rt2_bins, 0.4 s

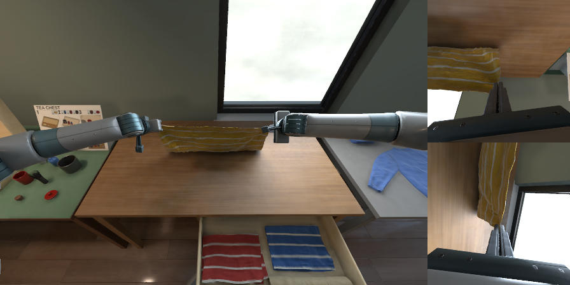R 747 -278 1055, 72 0 -69, 69 0 72, 2. L 745 284 1055, 72 0 -69, -12 99 -12, 2. Base. Head 0 45. Camera 138 0 1578, 70 0 -71, 0 -100 0

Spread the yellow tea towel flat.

0 89 128 93 128 128 128 255 89 128 93 128 128 128 245 128 128 128 128 128
